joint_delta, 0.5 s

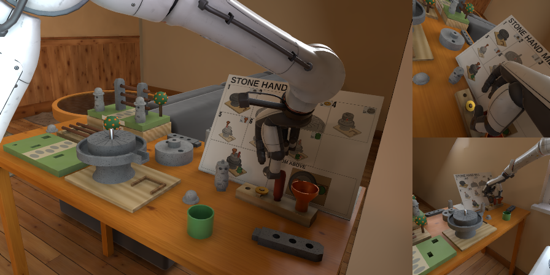R joints 30 22 90 24 68 -105, 650 -187 87, 3 2 -100, 81 58 3, 23, tips 24 36 155, 24 97 156, 9 62 105, -14 57 94, -30 55 85. Torso joints 324. Camera 5 -411 414, 80 49 -35, 53 -84 5

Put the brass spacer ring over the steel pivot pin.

R500524533544449467501t500500500i500500500m500499501r500500500l500500500
